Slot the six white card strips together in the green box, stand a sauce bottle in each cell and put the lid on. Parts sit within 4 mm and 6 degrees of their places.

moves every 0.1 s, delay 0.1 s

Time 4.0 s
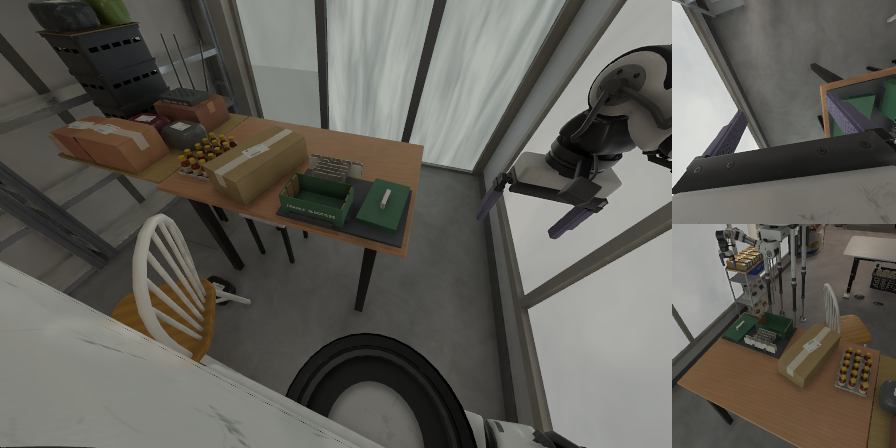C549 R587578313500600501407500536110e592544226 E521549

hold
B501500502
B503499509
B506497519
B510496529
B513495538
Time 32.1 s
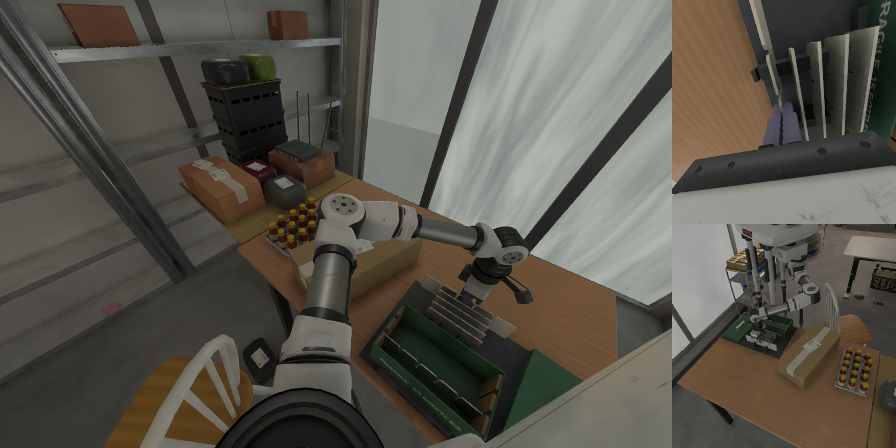C541 R594646328500600500433500426002e505572331 E479541

R500498500
R500489500
R500477500
R500462500
R498454498
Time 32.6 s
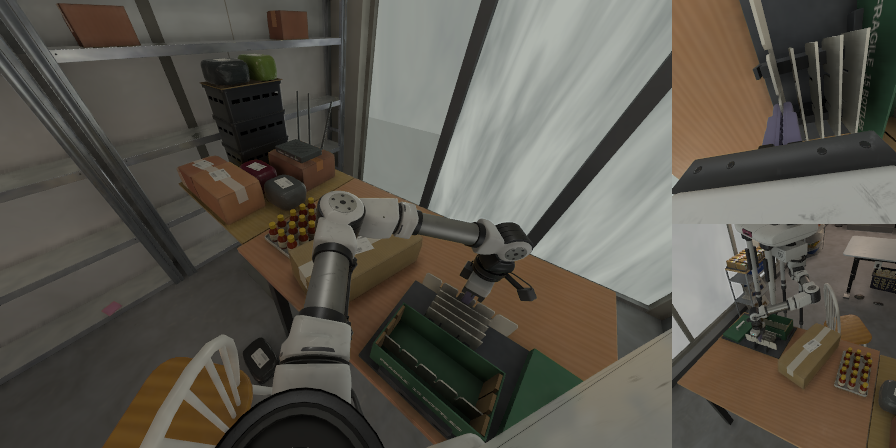C541 R594642328500600500433500426002e505570330 E479541

R489459487e487481498
R477471475e479485498
R469485467e473488498
R465494463e471492498
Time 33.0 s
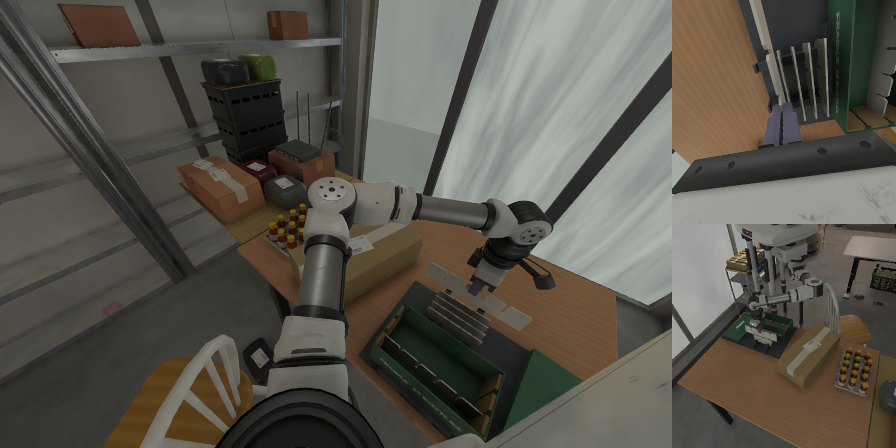C541 R590626323500600500433500426002e500562329 E479541

R464499461
R464501461
R465504462
R467506464
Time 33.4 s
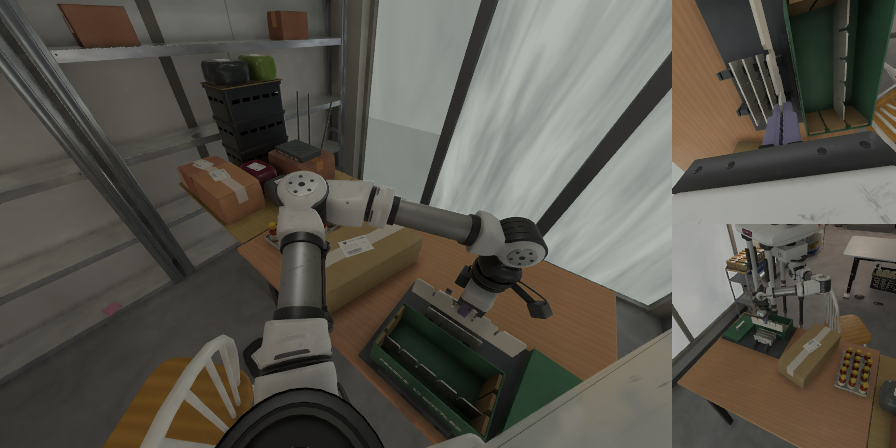C541 R575624308500600500433500426002e488559328 E479541

R475509473
R485511483
R494508492
R498503497
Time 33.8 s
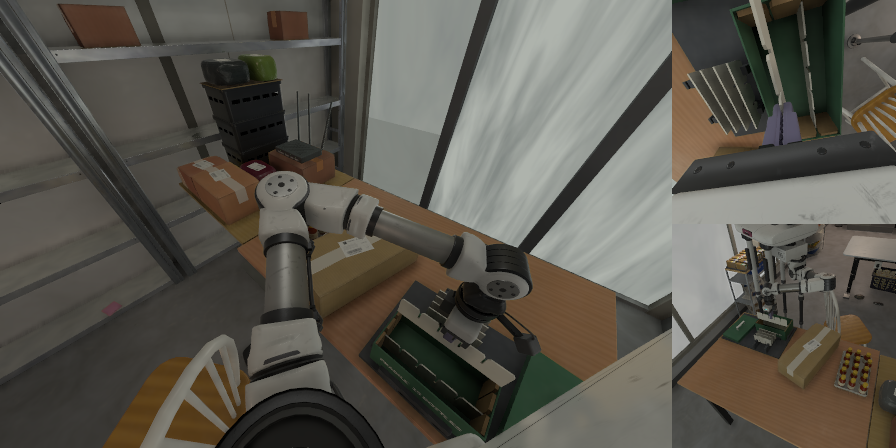C541 R565627296500600500433500426002e481559327 E479541

hold
hold
hold
R500503500
R501507500
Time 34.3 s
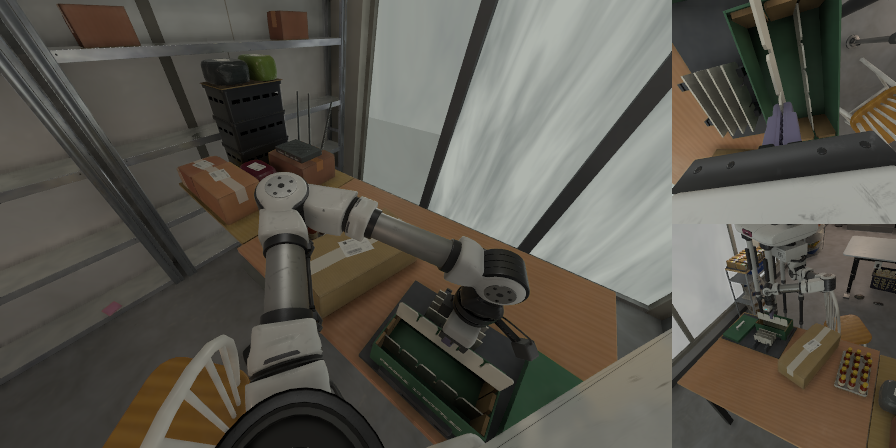C541 R564628296500600499433499426002e481559327 E479541

R501510500
R500510500
R500506500
hold
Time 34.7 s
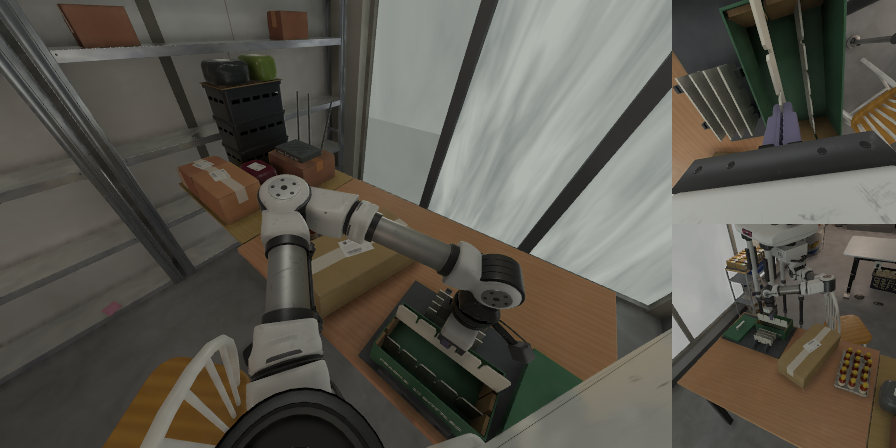C541 R564632296500600499433499426002e481561328 E479541

hold
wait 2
R500505500
R500510500
R500518500
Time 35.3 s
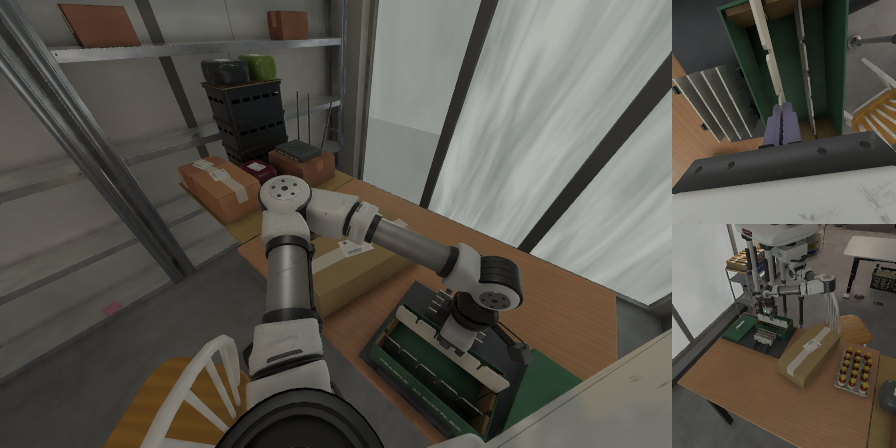C541 R564633296500600499433499426002e481561328 E479541

R500524500
R500528500
R500529500
R500528500
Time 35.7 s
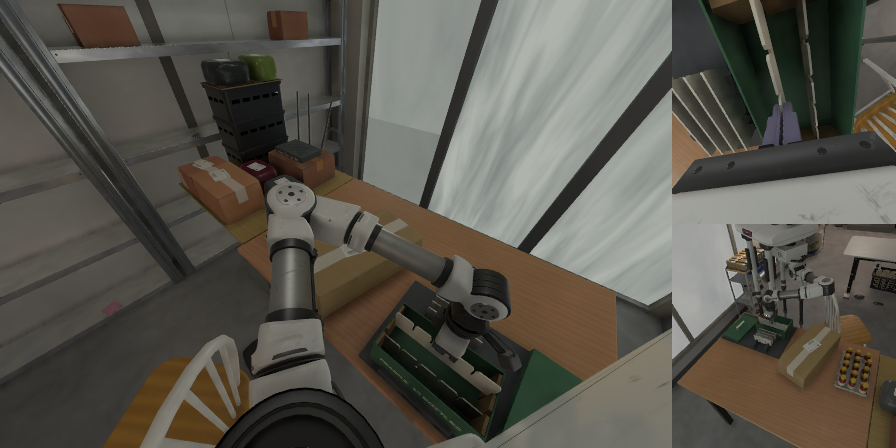C541 R564642296500600499433499426002e483566329 E479541

R500526499
R500518500
R500510500
hold
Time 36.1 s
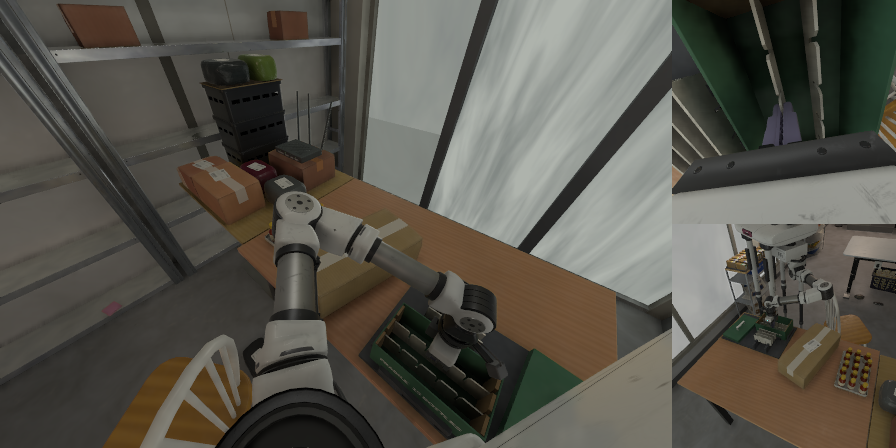C541 R564653296500600500433499426002e484571330 E479541

hold
R500502500500500500512
hold
hold
hold
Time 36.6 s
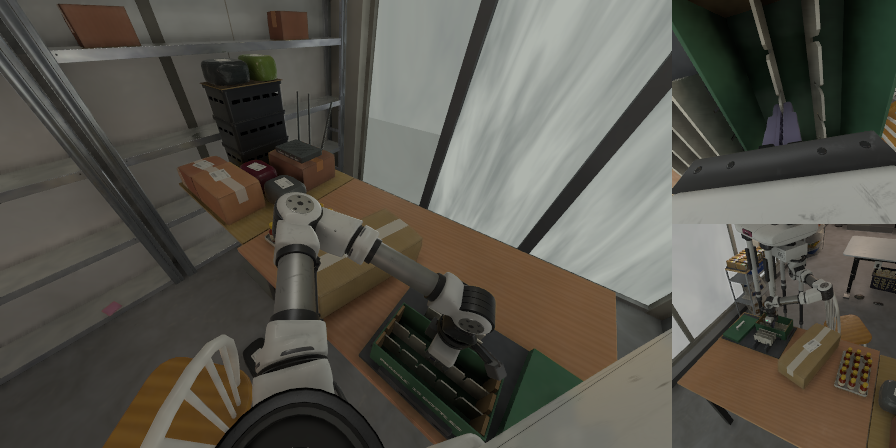C541 R564653296500600500433500426003e484571330 E479541

hold
hold
R500498500
R500491500
R500481500
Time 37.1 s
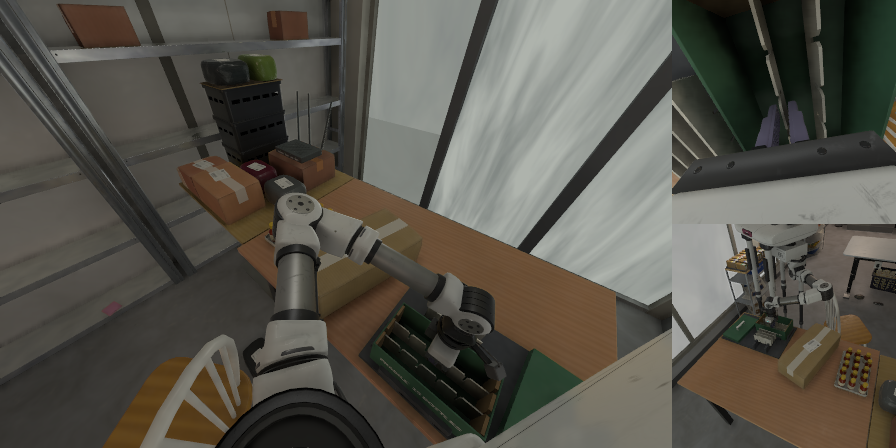C541 R564653296500600500433500426014e484572330 E479541

R500468500
R502460502
R512461514
R524469527
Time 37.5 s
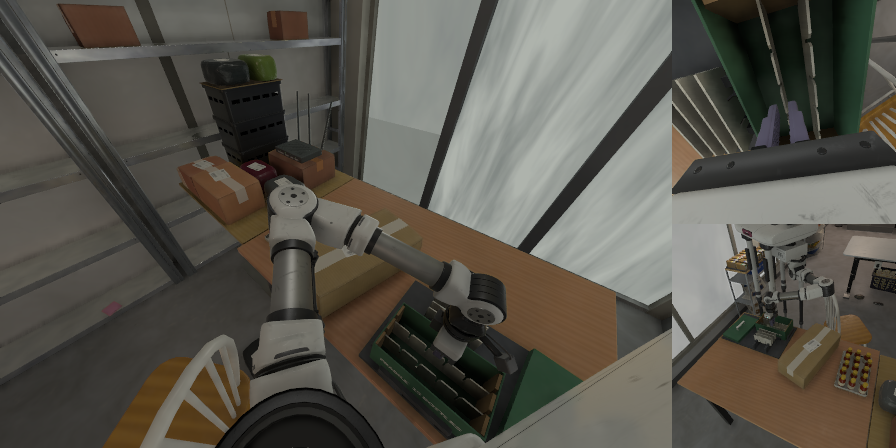C541 R565641296500600500433500426014e483565329 E479541

R534481536
R538492541
R539500543
R538504541
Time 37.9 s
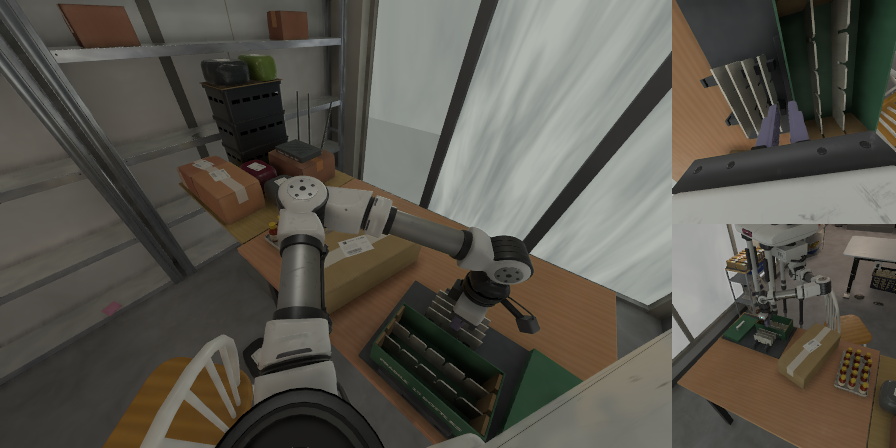C541 R577632309500600499433499426014e490562329 E479541

R530507532501500500500
R520509522
R510507511
R503503504
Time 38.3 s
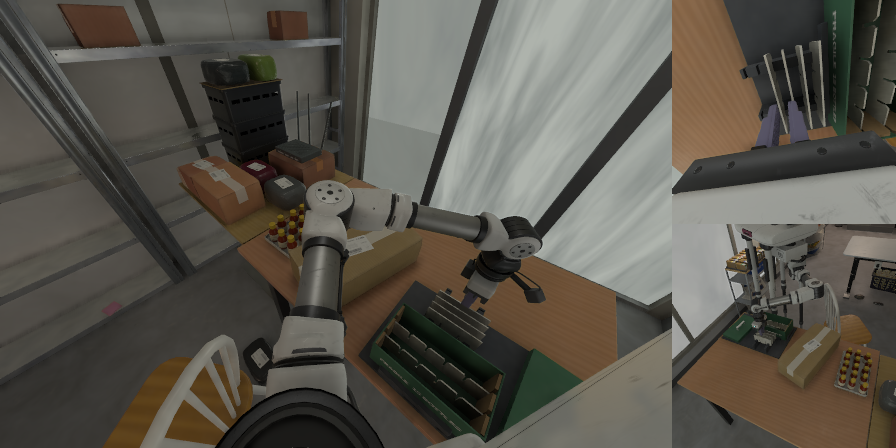C541 R589635323499600499433499426014e501565330 E479541

hold
hold
hold
R500510500
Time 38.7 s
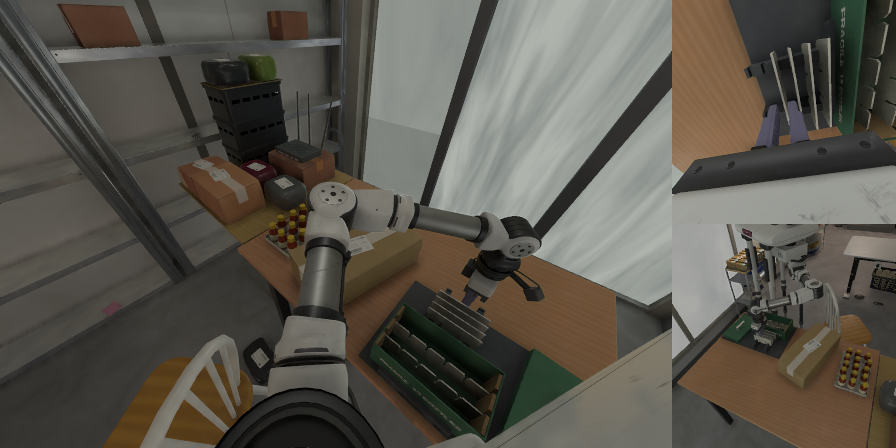C541 R590635324500600500433500426014e501566330 E479541

R500519500
R500526500
R501525500500500500486
R500518500e501512501
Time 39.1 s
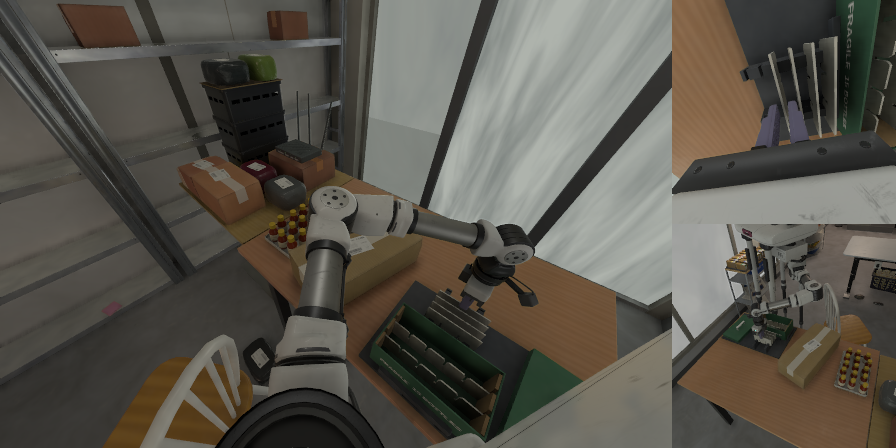C541 R590642324500600500433500426014e502569330 E479541

Re498509501
R500501501
R500500500
hold
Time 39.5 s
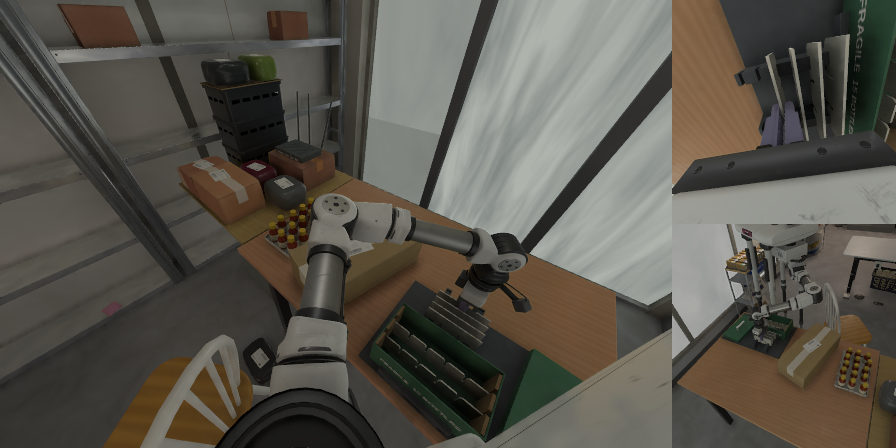C541 R590647324500600500433500426002e502573331 E479541

hold
hold
hold
hold
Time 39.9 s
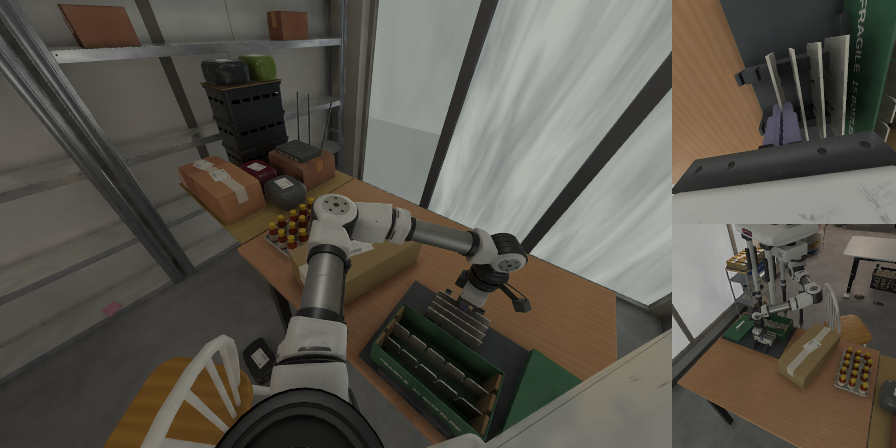C541 R590647324500600500433500426002e502573331 E479541

R500487500
R500472500
R500459500
R499457499500498500500
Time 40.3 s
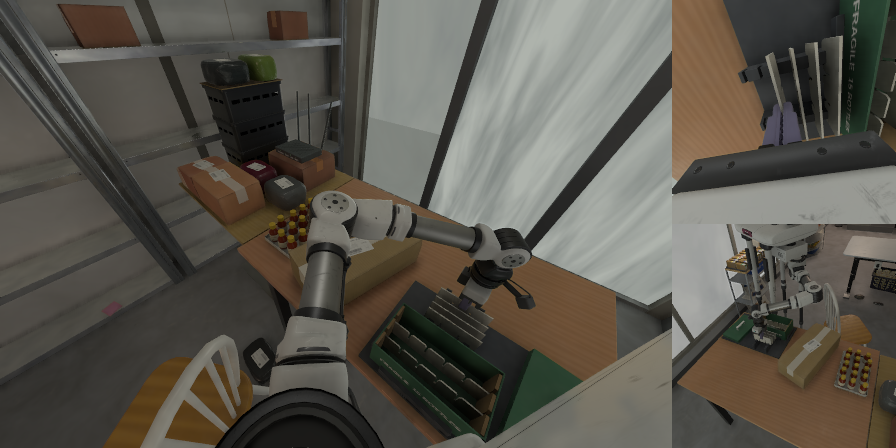C541 R590641324500600500433500426002e501570330 E479541

R498466495500492500500
R496478490500485500500
R494487485500481500500
R493492481499479500500
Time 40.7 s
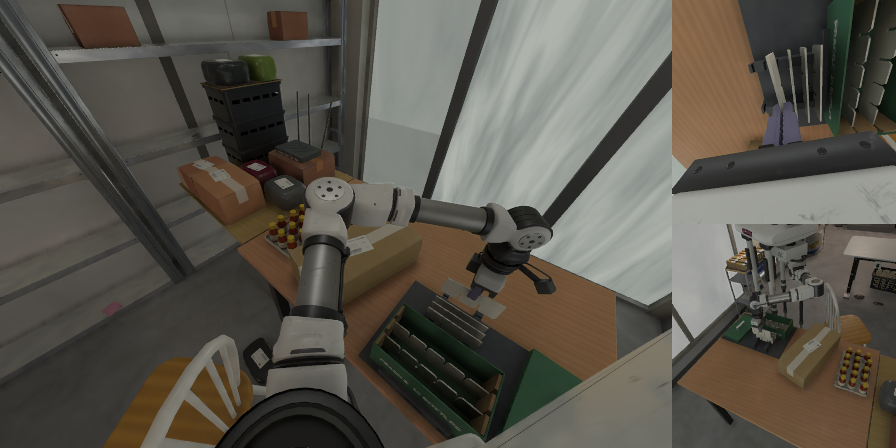C541 R590627322500600500441500419002e500562330 E479541

R492496479499479500500
R492497479500480500500
R492498479500480500500
R492499479500480500500
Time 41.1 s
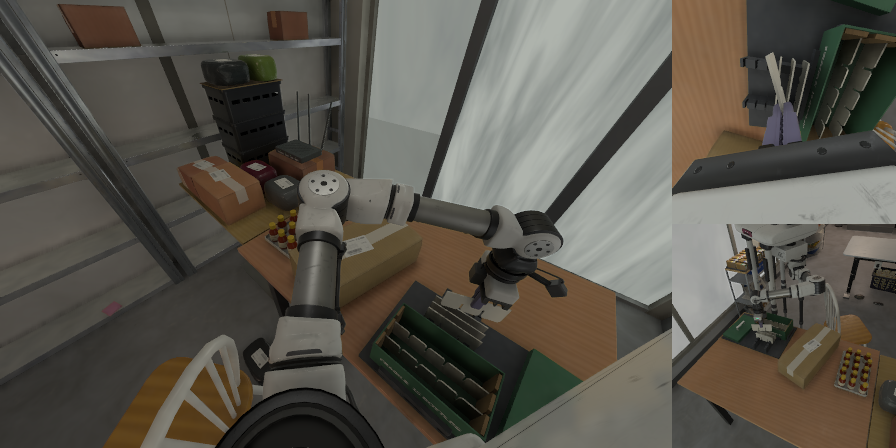C541 R586625314500600500467500405002e498559329 E479541

R492500479500480500500
R492500479500480500500
R492500479500480500500
R492500479500480500500
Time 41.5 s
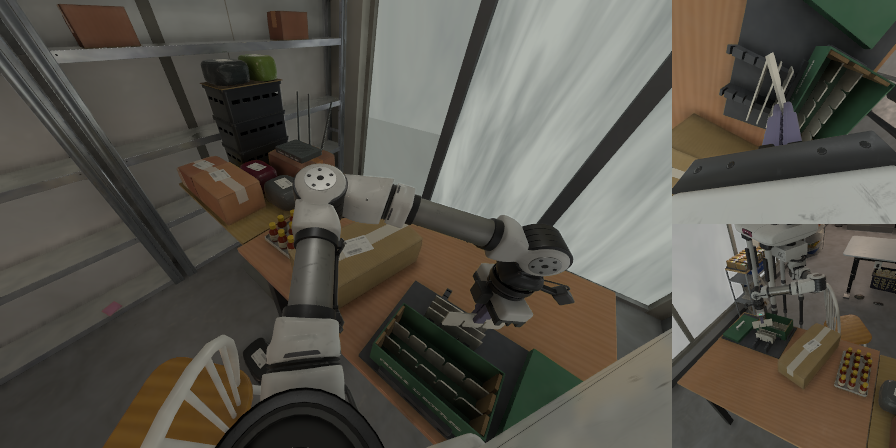C541 R583624305500600500496500400002e497555328 E479541

R492501479499480500500
R492500479499480501500
R492500479500480501500
R493500479500480500500e501498499
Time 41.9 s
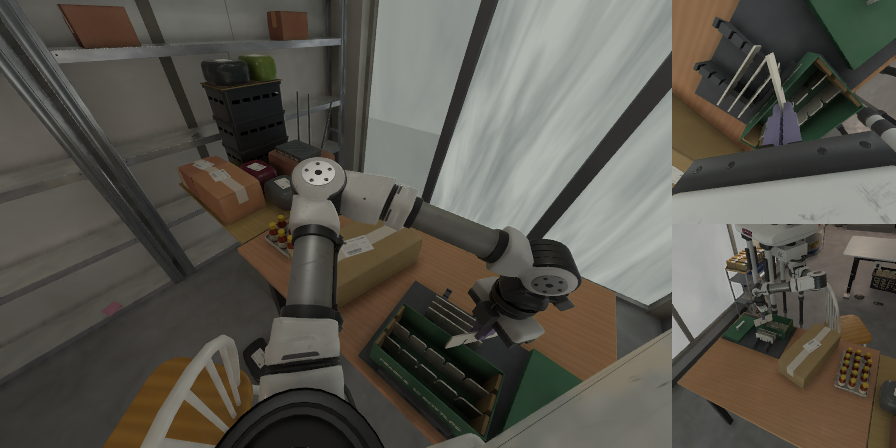C541 R580624296500600500524500403002e496552327 E479541

R492502479500480500500e500508502
R492502479500480500500e501506502
R492503479500480500500
R493504480500480500500
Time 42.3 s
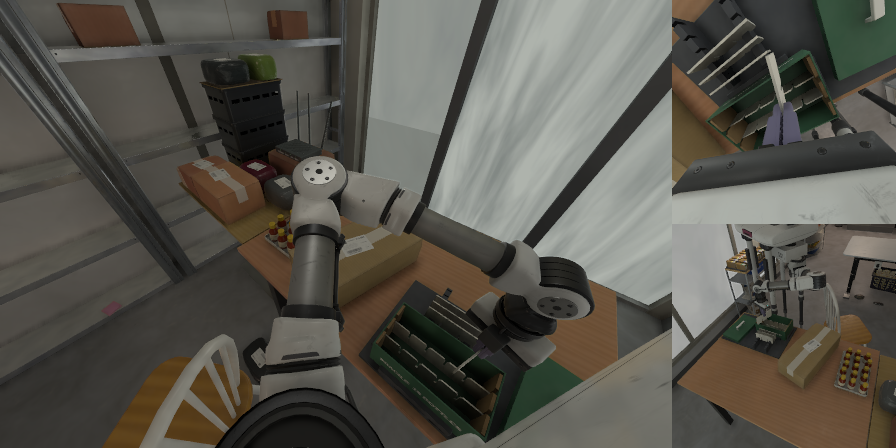C541 R577624287499600500551500414002e497552327 E479541

R493508483500481500500
R495510487500484500500
R497507492499490500500
hold
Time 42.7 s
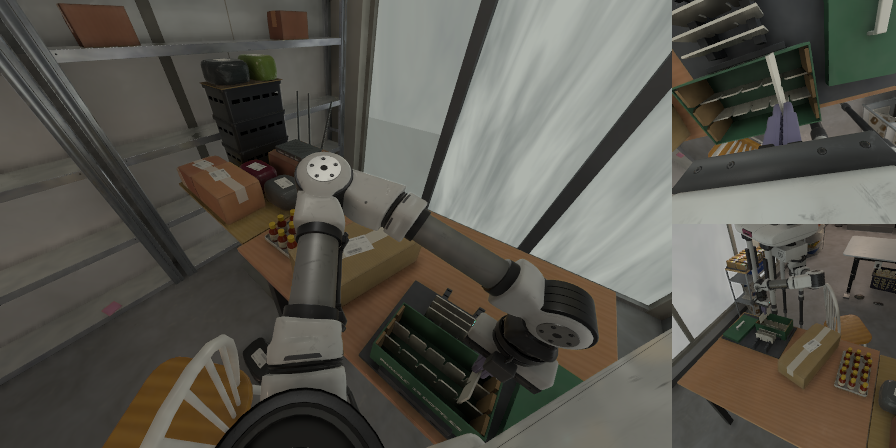C541 R574627280500600500572500430002e499550326 E479541

R500500500500499500500
hold
hold
hold
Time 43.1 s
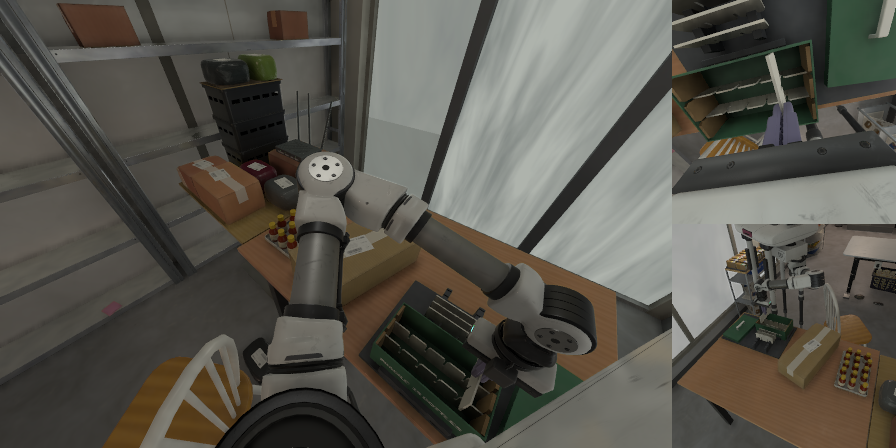C541 R574628279499600500574500433002e499550326 E479541

R500503499
R500507498
R500511498
R500514499
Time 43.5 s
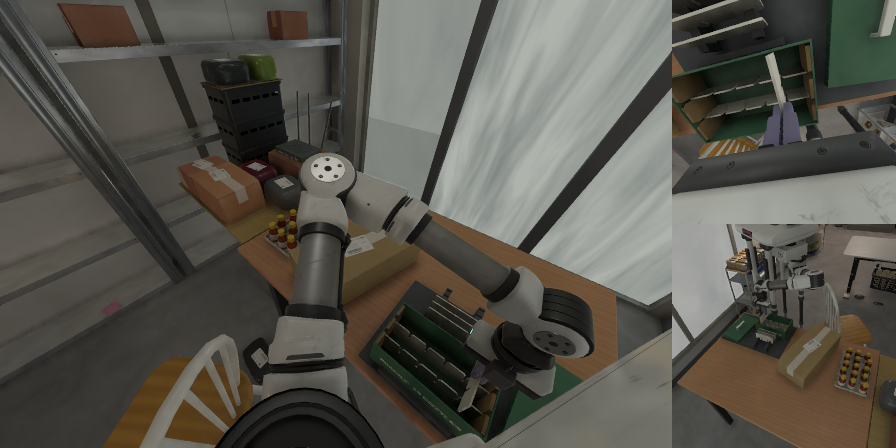C541 R574630279499600500574500433002e500550326 E479541

R500520500
R500527500
R500531500
R500532500
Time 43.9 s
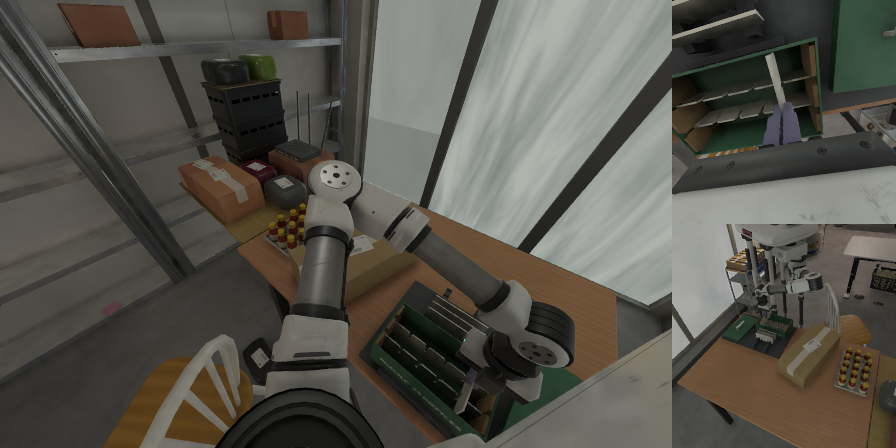C541 R574639279499600500574500433002e502554327 E479541

R500531499
R500530499
R500522500
R500513500
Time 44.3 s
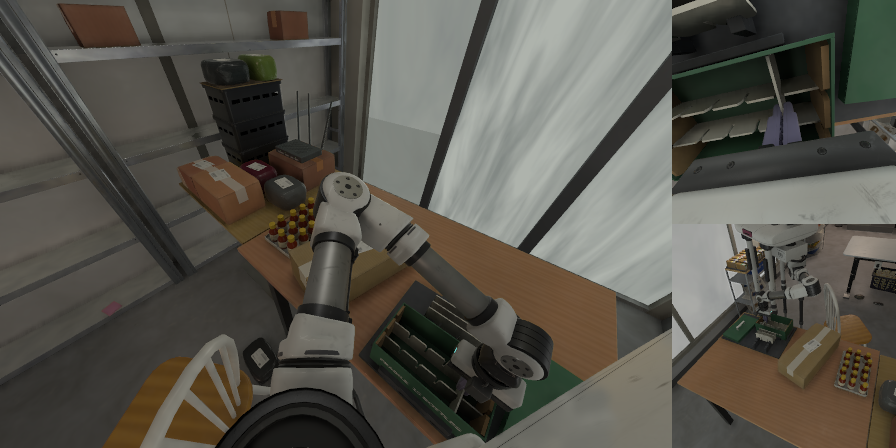C541 R574651279499600500574501433002e506560329 E479541

hold
hold
R500502500500500500512
hold
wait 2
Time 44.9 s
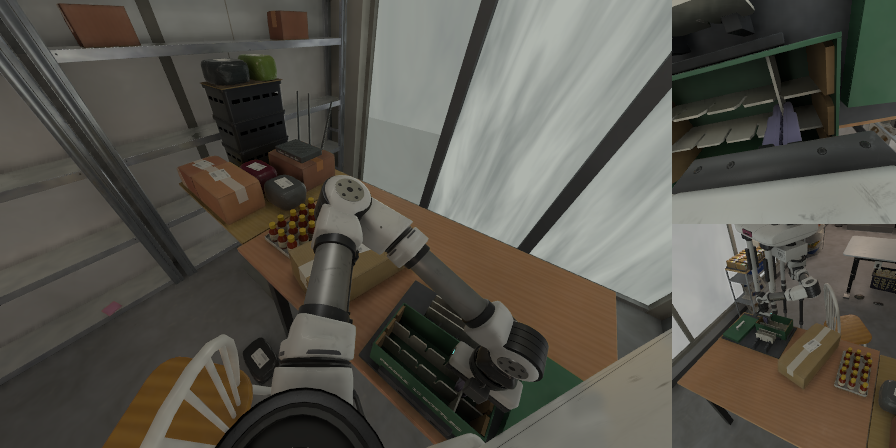C541 R574653279499600500574501433002e506562329 E479541

hold
hold
R500498500
R500488500
R500477500
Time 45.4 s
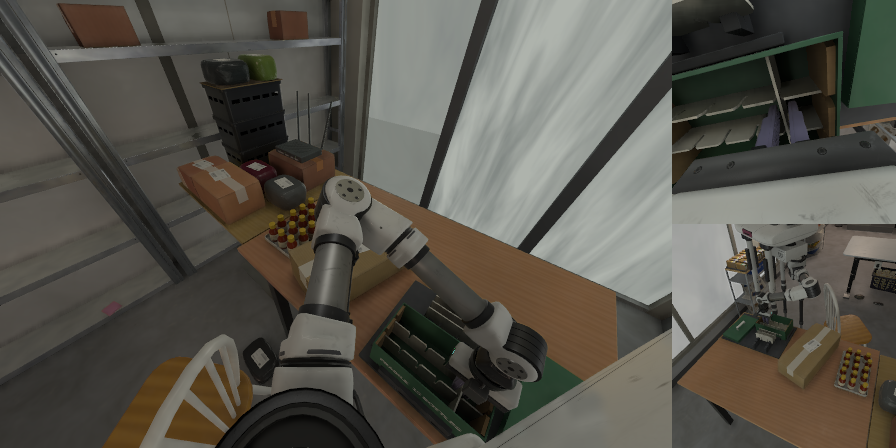C541 R574653279499600500574501433014e506562329 E479541

R500468500
R500465501500501500500
R501470504500508500500
R503479508500515500500
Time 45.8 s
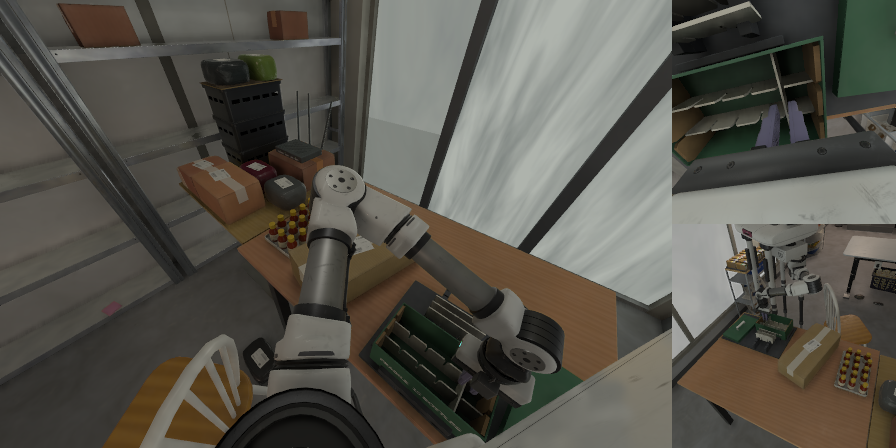C541 R574641279499600500574500433014e503555328 E479541

R504487513500519500500
R505491516500520500500
R506494518500521500500
R506495519500520500500
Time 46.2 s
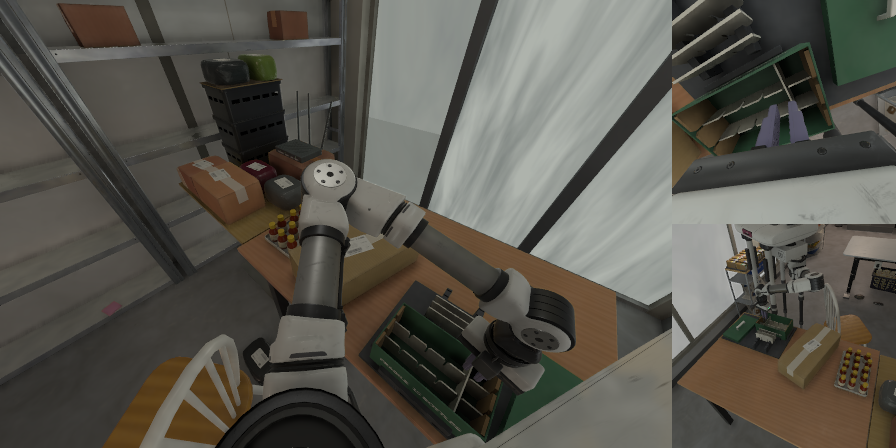C541 R575634283500600500555500417014e500553327 E479541

R506497519500520500500
R506498519500520500500
R506500519500520500500
R506500519500520500500
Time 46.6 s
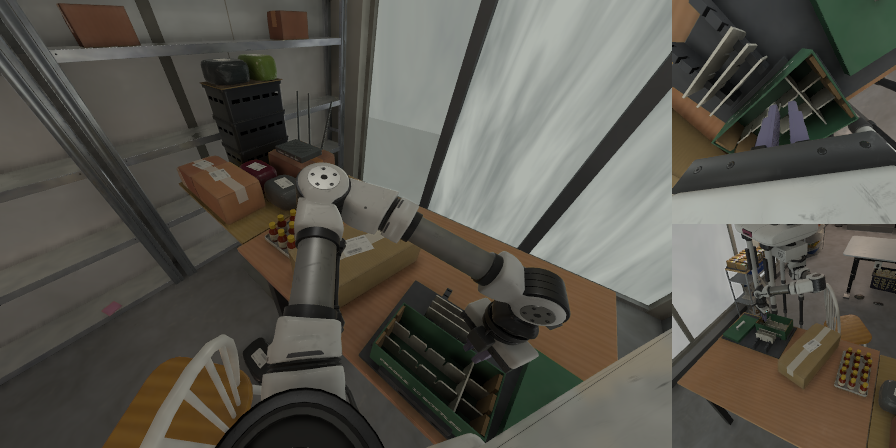C541 R578633291500600500529500404014e497555328 E479541

R506500519500520500500
R506500519500520500500
R506500519500520500500
R506500520500520500500
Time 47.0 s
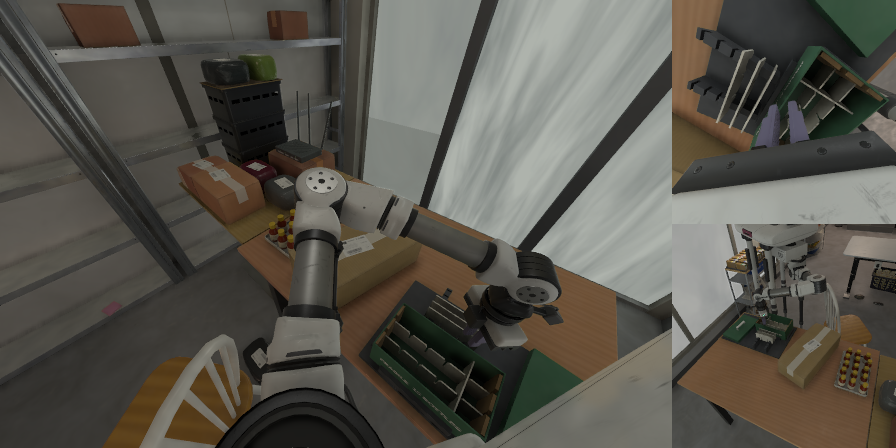C541 R580633299500600500501500400014e496558329 E479541

R507500520500520500500
R507501519500520500500
R506501518500520500500
R506501519500520500500
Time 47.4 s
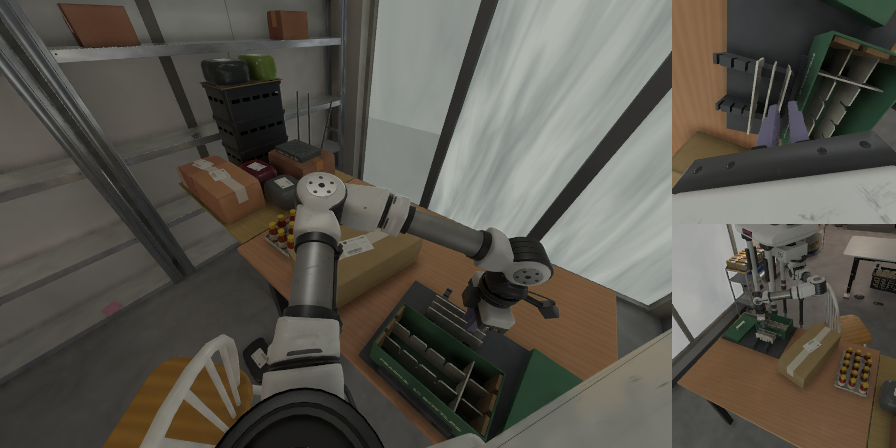C541 R583633307500600499472499404014e497561329 E479541

R506502520500520499500
R506503519500520499500
R505506517500519500500
R505507513500517500500
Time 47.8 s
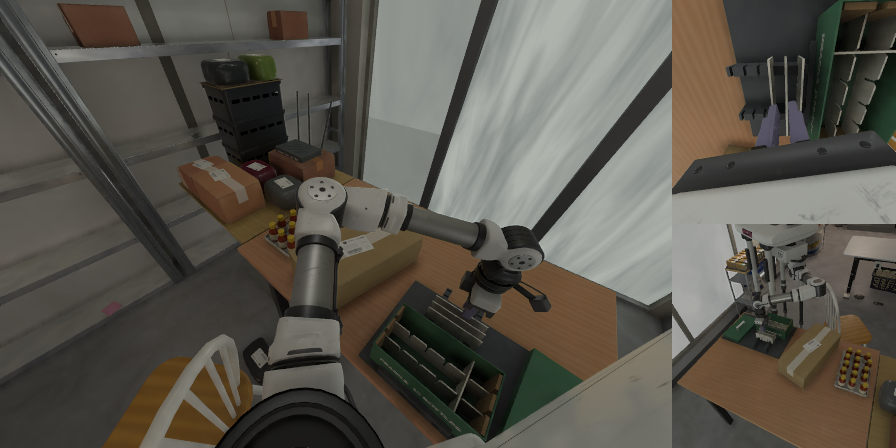C541 R585634315500600499446499416014e497563330 E479541

R503506508500511500500
hold
hold
hold
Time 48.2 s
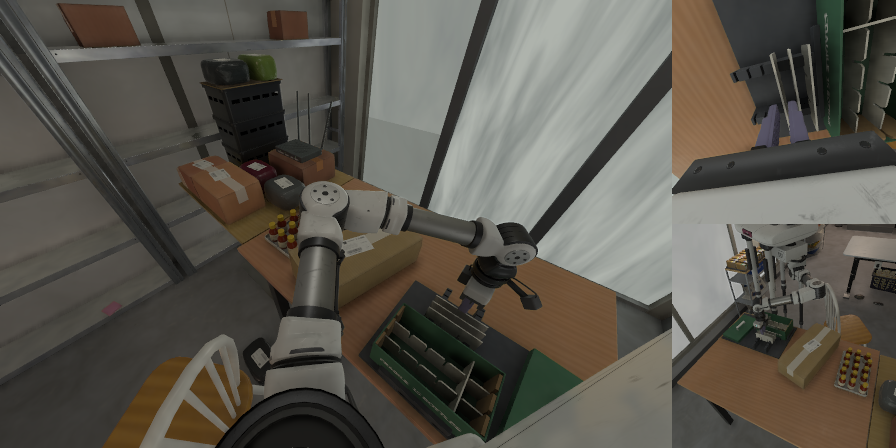C541 R586636319500600499433499426014e498565330 E479541

hold
R500508501
R500516502501500500500
R500524501
R500525500500500500486
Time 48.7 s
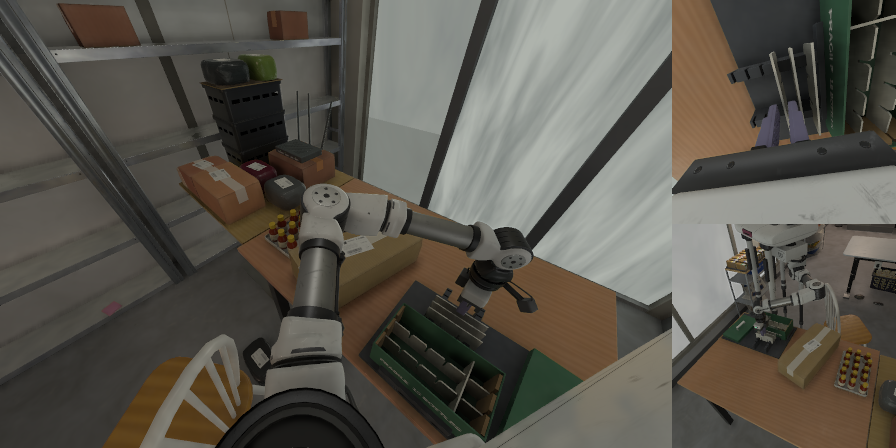C541 R586640320500600500433500426014e498567330 E479541

R500518500
hold
R500501500
hold
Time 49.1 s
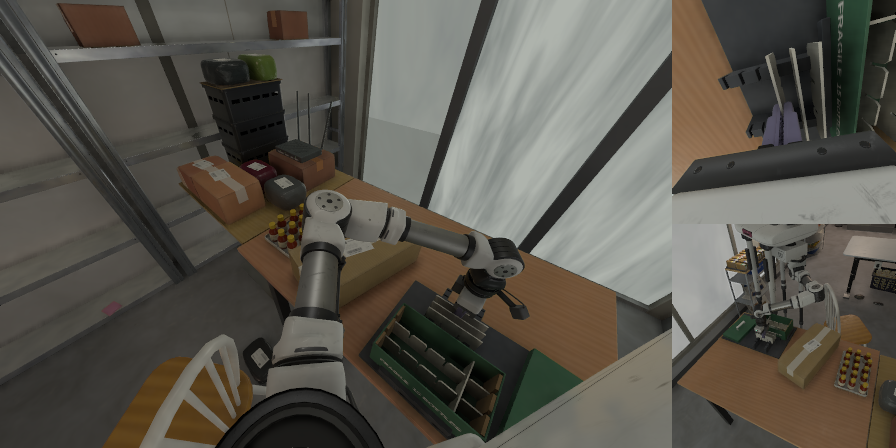C541 R586646320500600500433500426002e499570331 E479541

hold
R500486500
R500470500
R500459500
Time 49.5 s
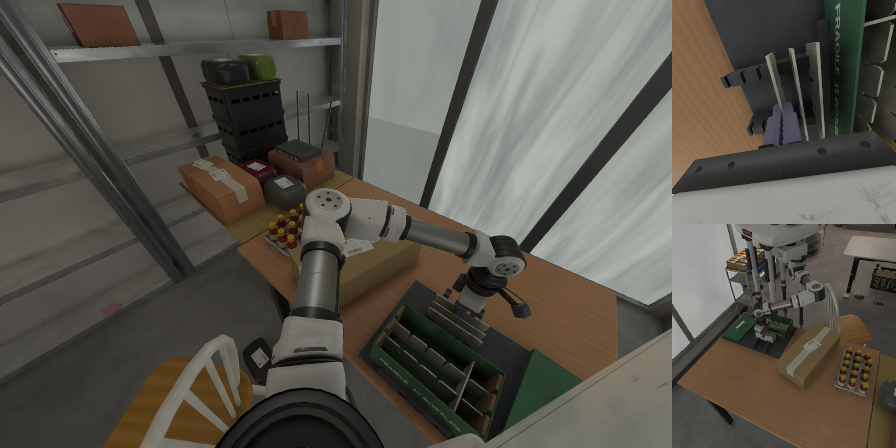C541 R586643320500600500433500426002e498570331 E479541

R499458500500499500500
R497467497500492500500
R495479493500484500500
R493489489500481500500e496492498
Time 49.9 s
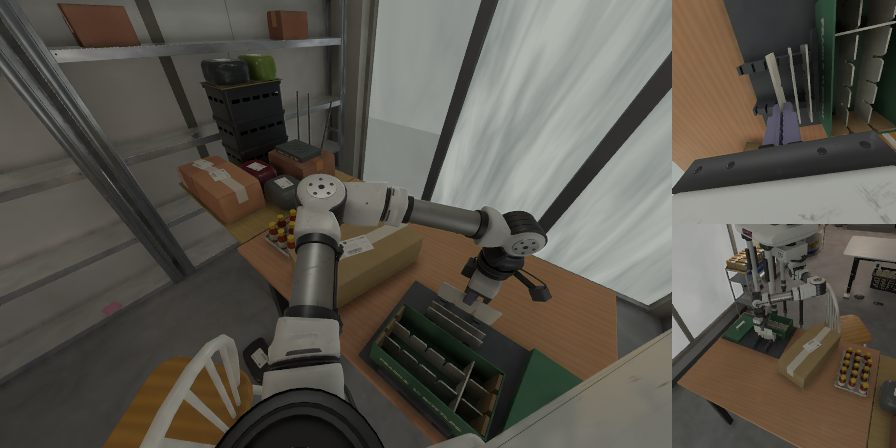C541 R586627319500600500439500421002e497561329 E479541

R491493486500480500500e493496499
R490496485500480500500e493493498
R490497484499480500500e492493498
R490498484499480501500
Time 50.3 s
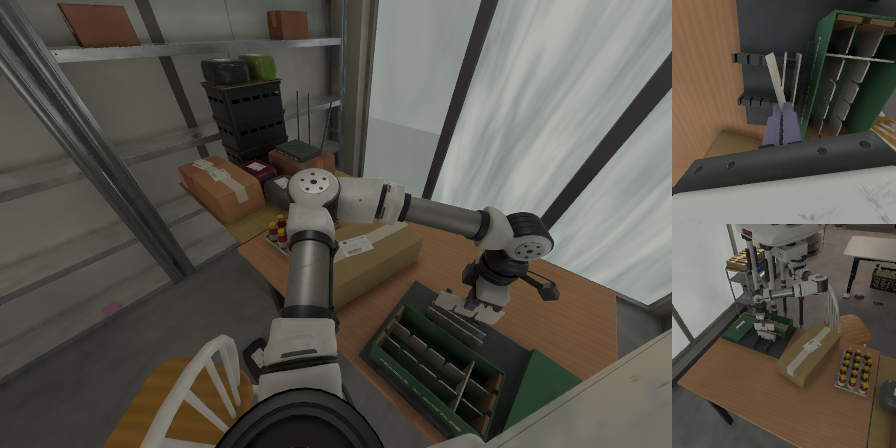C541 R582625313500600500463500407002e494558329 E479541

R490499484500480500500
R489499485500480500500
R489499485500480500500
R490500484500480500500
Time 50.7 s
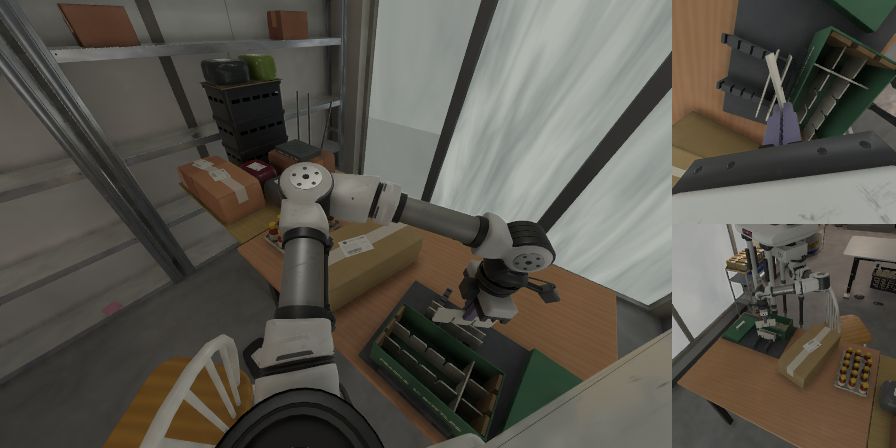C541 R578624307500600500492500400002e491555328 E479541

R490501484500480500500
R489500484499480500500
R489500485499480500500
R490500484500480500500
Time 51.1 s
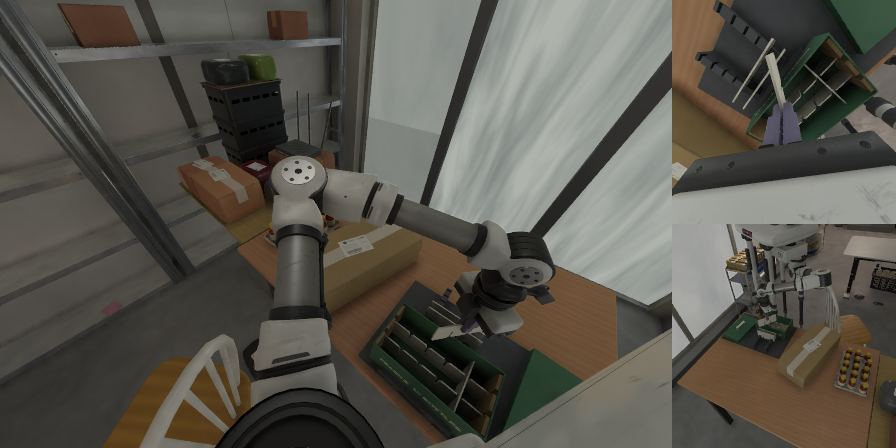C541 R573624300500600499520499402002e488551326 E479541

R490501484500480501500e496500500
R490501484500480501500e496512504
R490502485500480500500
R490504485500480500500
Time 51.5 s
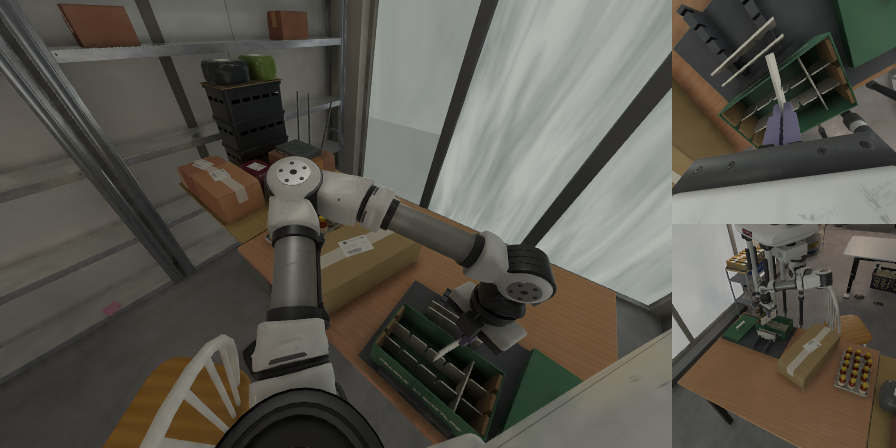C541 R569624293500600499547500412002e487552326 E479541

R490505485500481500500
R491507487500481500500
R493509490500483500500
R496507494499489500500
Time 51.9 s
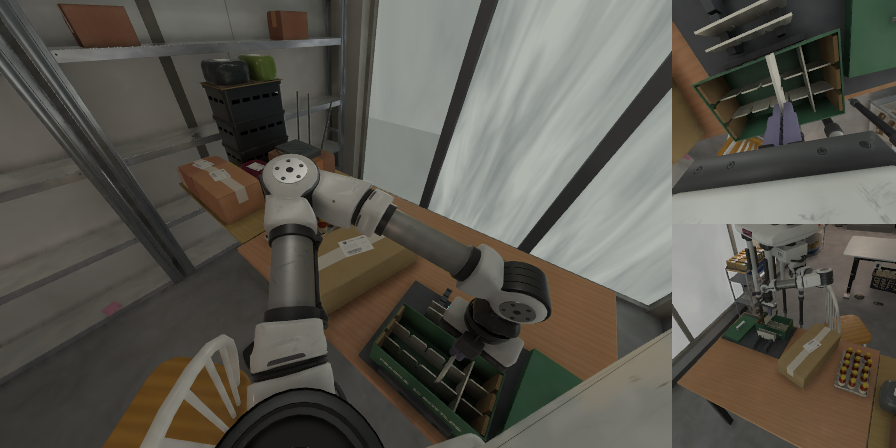C541 R565627288500600500570500428002e486550326 E479541

hold
R500500500
hold
hold
R500503500
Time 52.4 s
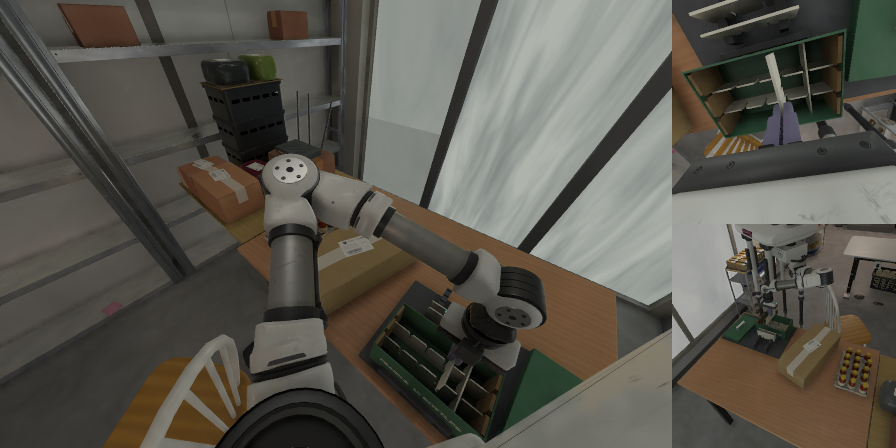C541 R565628287500600499574499433002e485550326 E479541

R500507501
R500511500
R500514500
R500520500
